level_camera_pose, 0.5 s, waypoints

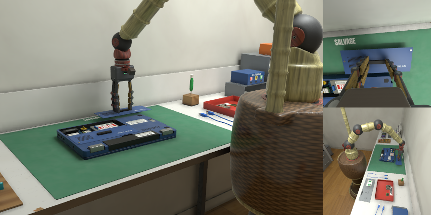R -157 393 1409, 1 100 0, 80 -1 60, 54. Base. Camera 448, 1 27 96, 100 -2 0
R461598602501600500580499560054 B500500500

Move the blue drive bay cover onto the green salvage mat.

R461605602501600500580499560040
